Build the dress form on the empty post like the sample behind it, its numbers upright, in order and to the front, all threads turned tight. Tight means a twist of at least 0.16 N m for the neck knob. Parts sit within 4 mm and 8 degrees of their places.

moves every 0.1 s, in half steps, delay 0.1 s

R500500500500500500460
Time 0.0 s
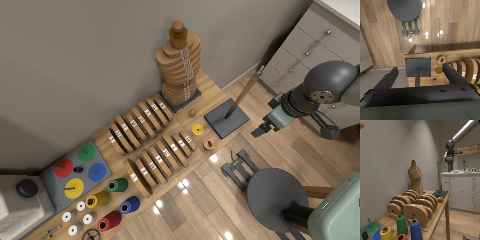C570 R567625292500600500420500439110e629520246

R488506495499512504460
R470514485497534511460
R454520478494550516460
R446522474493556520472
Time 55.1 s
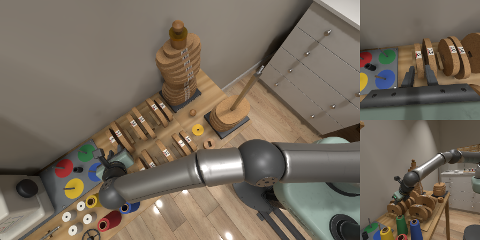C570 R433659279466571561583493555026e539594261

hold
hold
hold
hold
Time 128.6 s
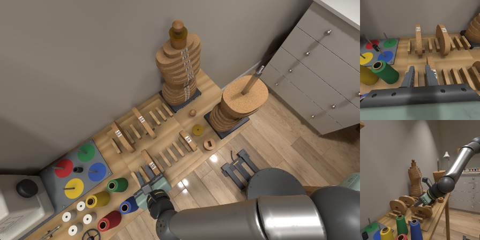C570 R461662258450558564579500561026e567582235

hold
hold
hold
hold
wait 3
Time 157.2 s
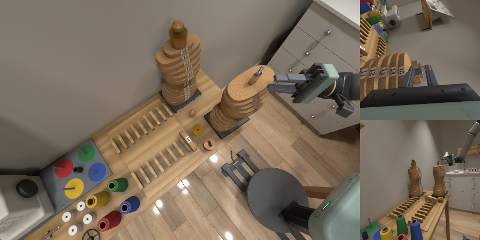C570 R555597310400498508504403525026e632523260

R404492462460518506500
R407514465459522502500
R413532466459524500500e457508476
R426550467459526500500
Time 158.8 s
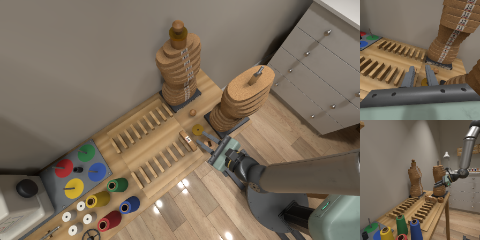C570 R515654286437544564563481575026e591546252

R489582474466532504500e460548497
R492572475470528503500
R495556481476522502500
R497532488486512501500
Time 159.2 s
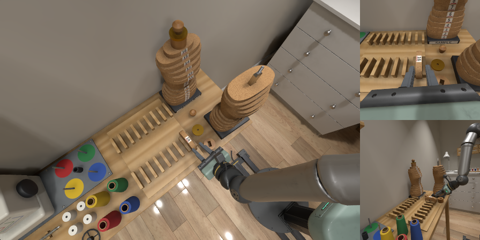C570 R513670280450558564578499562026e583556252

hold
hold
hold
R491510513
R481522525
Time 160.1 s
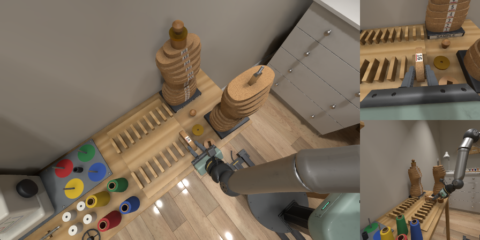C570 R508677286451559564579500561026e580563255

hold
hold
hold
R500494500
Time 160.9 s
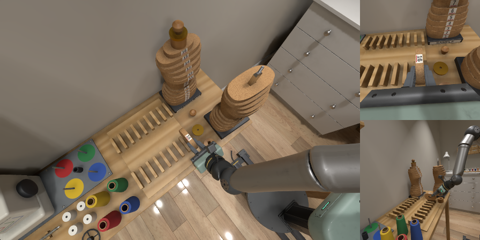C570 R508663287449557564578499563019e586553254

R513392519523484503500
R517390529532478503500
R518396531537472501500
R518402531539472501500
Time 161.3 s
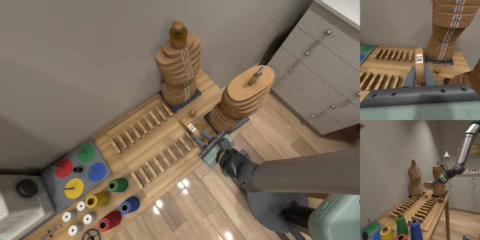C570 R512639292438542566567485573019e598539252

R519410528541472500500
R521412528542472502500e546464493
R523414525540472503500e546466495
R527414524541474500500
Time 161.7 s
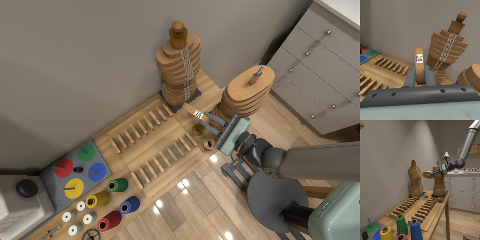C570 R517616299422519559548458577019e609530250

R531416525541474498500
R532418523541474498500
R536420522543474498500
R540424521543474498500
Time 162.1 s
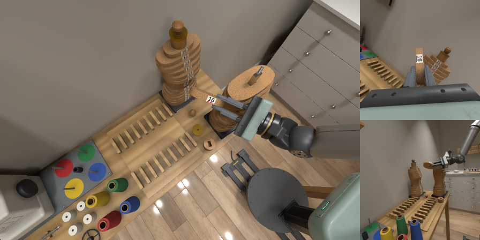C570 R525598304411503546533433567019e622524250

R548428521543476498500
R555430522544478495500
R563436522544478493500
R569446522544478493500
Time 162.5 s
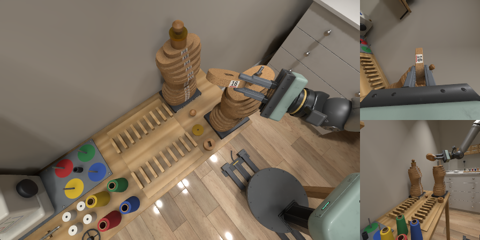C570 R539583309405494530520413545019e634519249

R570460526543478491500
R567476529543478490500
R561498530543478490500
R553516532540478488500
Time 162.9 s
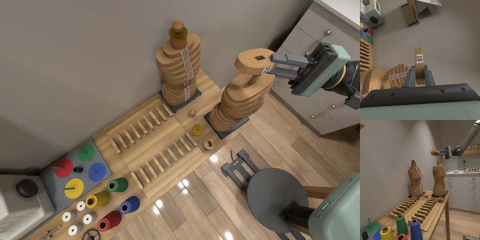C570 R552579314401494514508402520019e641518251

R538528530536482487500
R525532525529486491500
R512522514515492494500
hold
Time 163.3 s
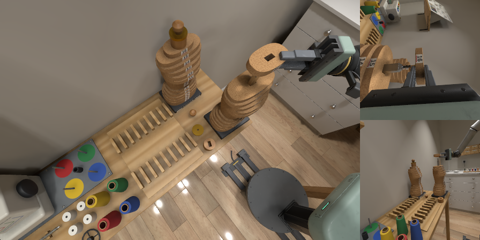C570 R558585320400500502500400500019e639521259

hold
hold
R500526500e483510514
R500552500e472518529
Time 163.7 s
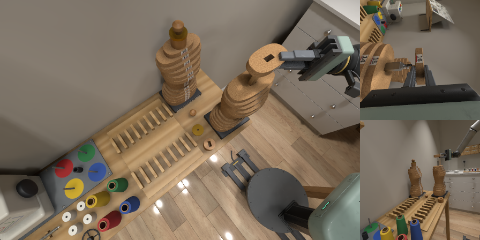C570 R558587319400500503500400500019e637521260

R498558500e473522533
R502550500
R502546500
R500540500500500500510
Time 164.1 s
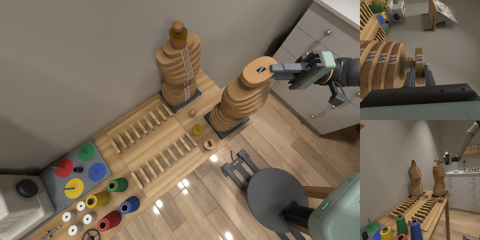C570 R558599319400500503500400500019e632526267

R500524500500500500507
hold
hold
hold
hold
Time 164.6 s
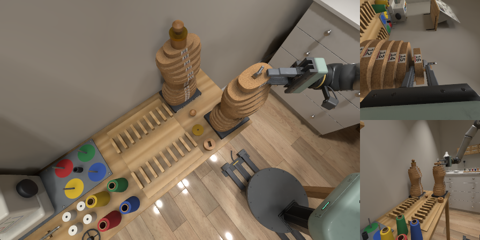C570 R558602319400500503500400500026e631527269

R536500497
R566498490499500496500
R531498468495504479500
R471500441489506464540
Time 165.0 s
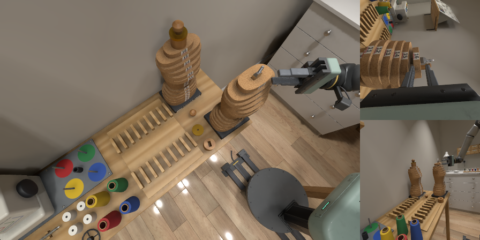C570 R566602316400507504493400502026e636523264

R441510426486508460500
R437524427486512460500
R434540432487518462500
R438554439489522464500
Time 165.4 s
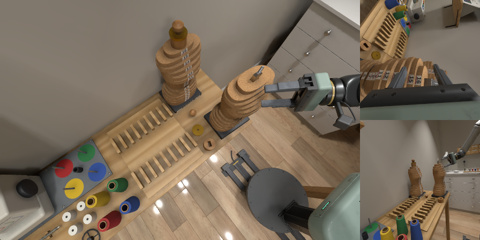C570 R552607300408537511465407514066e640517246

R445568452491524463500
R452578462491526463500
R458584473489528462500
R466586479489526462500
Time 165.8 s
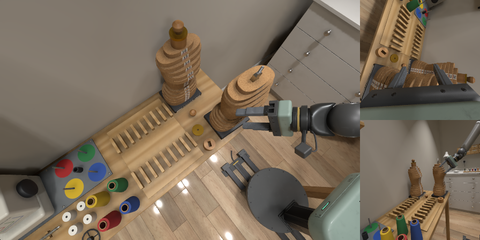C570 R541624292425562524445422530066e632518243

R472586486489524462500
R477588491486524460500
R480588493484522461500
R482590494482520461500
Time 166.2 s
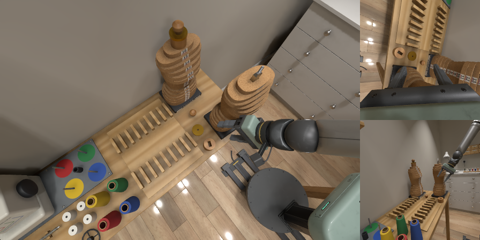C570 R535643289452584527432445548066e615526246

R484590496480518462500
R484590496476514461500e440568574
R486590495473512463500e444578582
R487586497473510465500e446586573
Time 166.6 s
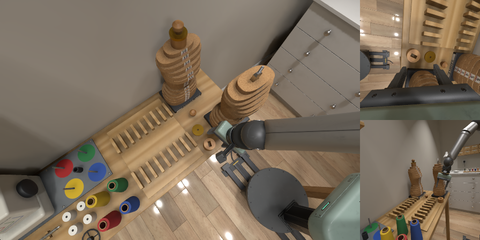C570 R531664288482597514427477564066e601541261

R488574495476508471500
R493556496480506478500
R498530499488502486500
R498510500
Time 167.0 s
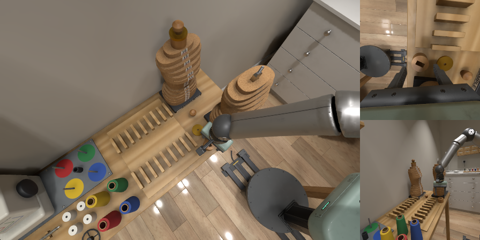C570 R529676287500600500428500569066e593555270

hold
hold
R500522500
R500546500
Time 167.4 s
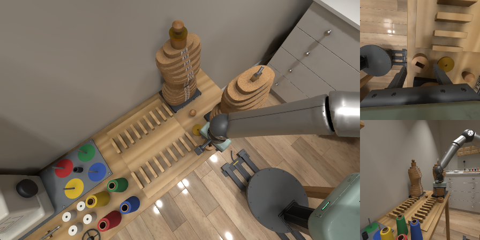C570 R529680287500600500427500569066e592557270

R500552500
R500544500
R500526500
R500510500500502500460
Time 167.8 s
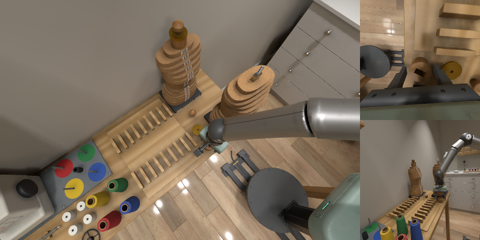C570 R529688287500600500427500569066e588563271

R500500500500502500460
R500500500500500500460
R500500500500500502490
R500494500500500500490
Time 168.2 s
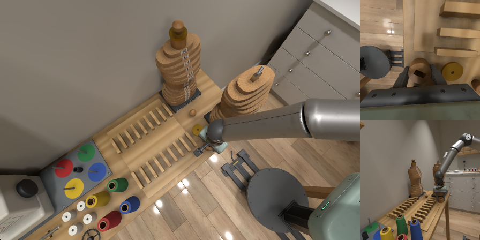C570 R529688287500600500428500569051e588562271

R500464500500500500490
R500428500500498500500
R504404501500492498500e537444493
R506396501501486498500e541442492
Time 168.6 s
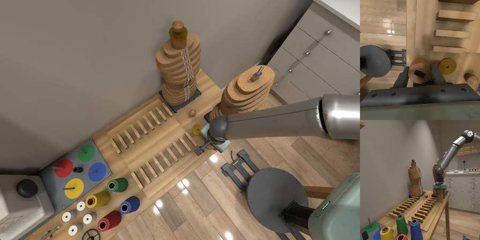C570 R529674287500600500426500567051e593554270

R510392500501480496500e544444487
R512392499502474493500e544448485
R515392501502468493500
R517392504501462496500
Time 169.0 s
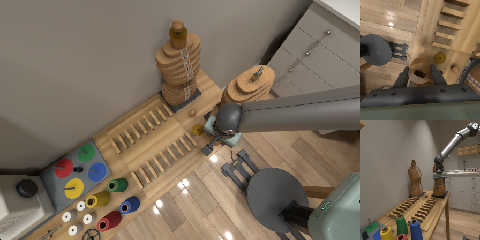C570 R532650287504600503414502551051e603542266

R520394505501460496500
R522396505501458494500
R524396504501454494500
R525398510501454496500
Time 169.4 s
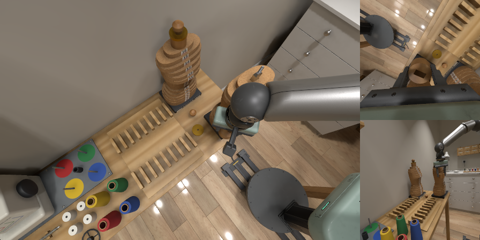C570 R537626288506600505402505520051e614532263

R525402517499452496500
R524406521499452496500
R523412527499452496500
R523416534498452499500
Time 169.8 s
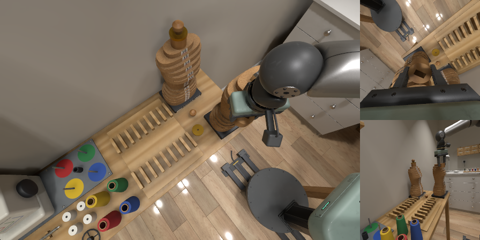C570 R543602294506600507403507479051e623527260

R522424540498452499500e530492511
R521430544498452499500
R518438549498452500500
R518446549496452501500
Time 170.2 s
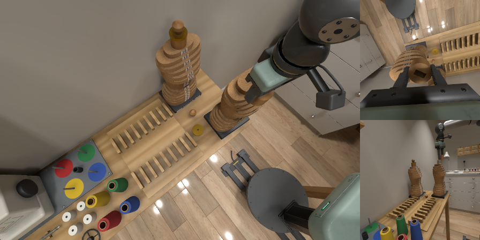C570 R547588302504600507415507448051e628525263

R519460551496452501500
R514474550496452501500
R511492547494452501500
R511504545492454502500
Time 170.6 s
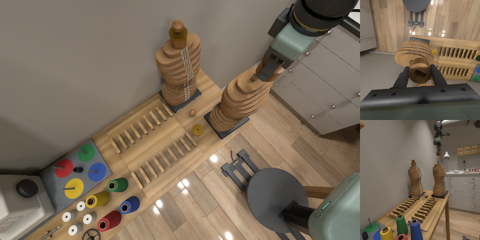C570 R551582313501600504440504420051e630527269

R509512537494460499500
R505516528496468499500
R501510514498482500500
R501502506
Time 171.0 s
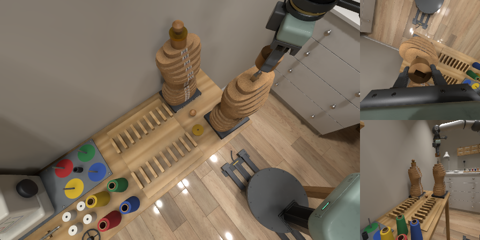C570 R552585320500600500460500408051e630531274

hold
R500500500500500500500
R500504500
R500524498
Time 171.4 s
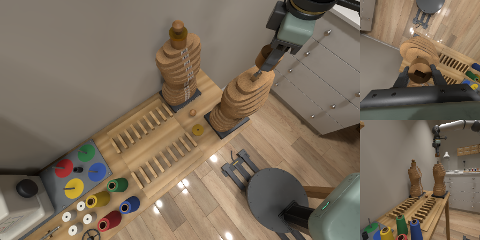C570 R552586320500600500460500408051e630531274

R500546498502500500500
R502554500
R500552500
R500548500e503508514
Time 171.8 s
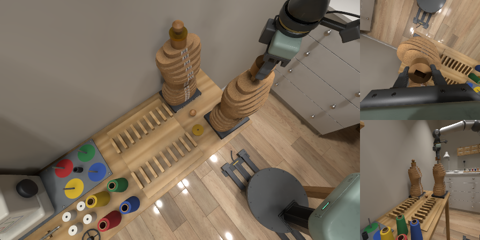C570 R552596320500600501460501408051e631531275

R500542500500500500515
R502524500
R500508500
hold
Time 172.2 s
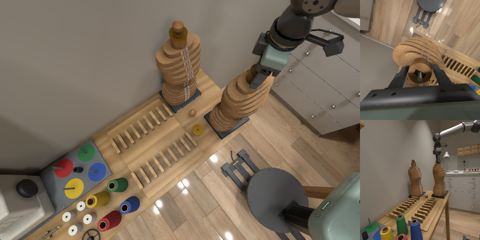C570 R552602320500600501460501408066e631532277

R500500500
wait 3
R498462500
R491430504500504500500
R459460518503516503500
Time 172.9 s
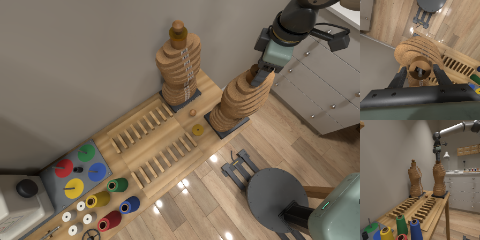C570 R550593320500600502458501409066e630532276

R428516534503530505504
R417556531503536505500
R424572517505538505500
R428578507505538503500
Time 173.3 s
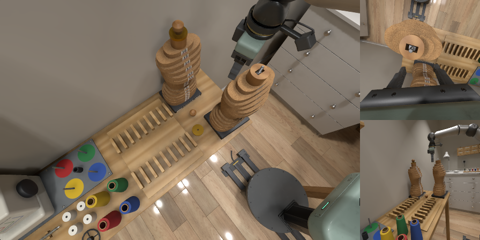C570 R533605326497600505435502424070e617542280

R429584503505538503500
R432586498505538503500
R436584493505540503500
R442588490505542503500
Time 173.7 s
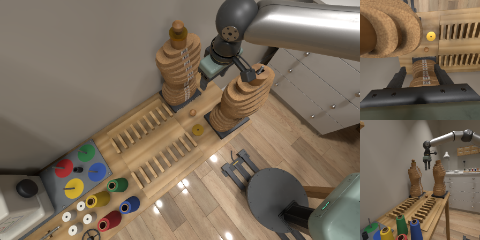C570 R520622325498600508417503444070e602554281

R447590484507542502500
R458592479507544502500e456546490
R469594473507546502500e462538489
R484594469507548502500e469526483
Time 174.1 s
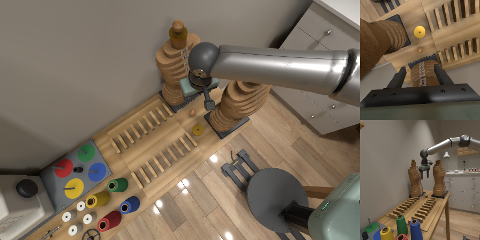C570 R510642321500599513403503476070e592565278

R495594464507546502500e474518480
R509596461506546501500e479514480
R517594461506548501500
R521594460507548502500
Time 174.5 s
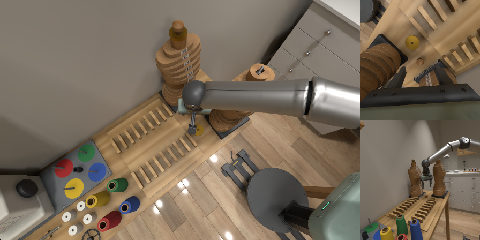C570 R511664312505598518401503513070e586569274

R526592463505544503500
R525580469504538501500
R520562474502530501500
R510534483500518502500
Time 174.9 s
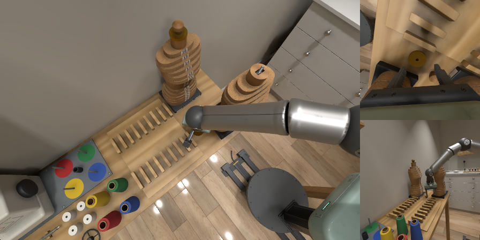C570 R517682305509598519409500541070e581573269

R503508497
hold
hold
R501524506
R504544509
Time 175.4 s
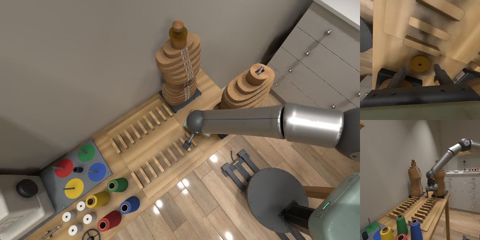C570 R517683305509598519410500544070e581574269

R504536507
R500512502502500500460
R500502500502500500460
R500500500500500500460
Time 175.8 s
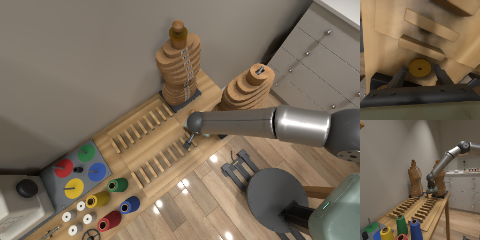C570 R518690306509598519410500544055e580577269

R500500500500500500490
R500494498500500500490
R496466493500500500490
R495434489500498500500
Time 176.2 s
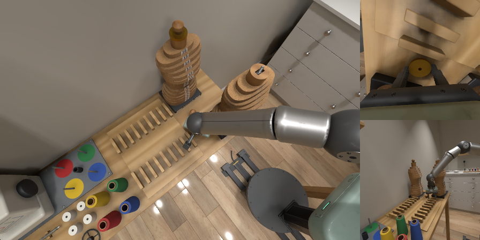C570 R518688305509598519410500544055e580575269

R496410483500496500500
R496400483500496500500e526440489
R500396484500492498500
R506398484500488498500
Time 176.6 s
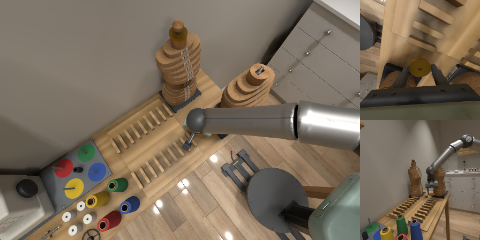C570 R517665302508598520408500540055e586562266

R508398484500486498500
R511398485500486498500
R515400486499484496500
R518400487501482498500
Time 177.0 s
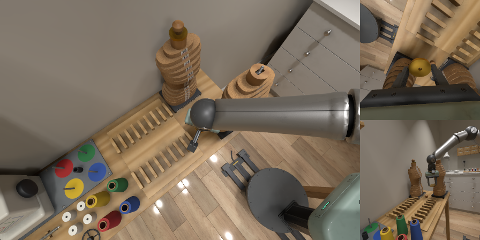C570 R519646298507598520405501530055e594548262

R518400489501480498500
R523400492500478498500
R526402498500478498500e550454494
R529402501500476498500
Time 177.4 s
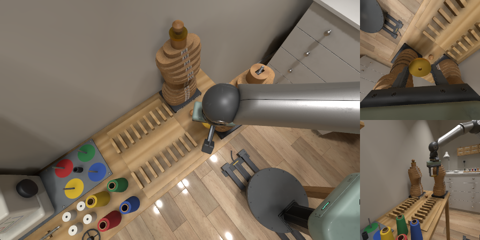C570 R523623296505597522401502514055e604537259

R533406508500474498500
R539408515500472500500
R544412526500470500500
R548420538500470500500
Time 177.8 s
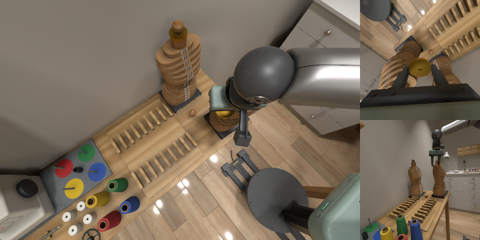C570 R533600300501597523401503490055e617528257

R553428547500468500500
R556438554500464500500
R556458558500460500500
R552478561498458500500
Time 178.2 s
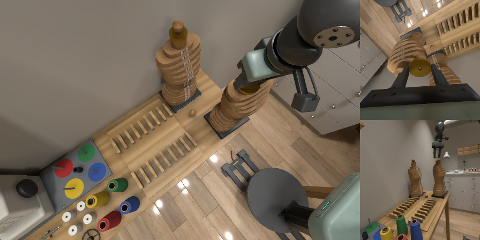C570 R544587310495597522406503467055e628523257

R543500551496464501500
R529514536497472503500
R514514517499484502500
R503504505500494500500
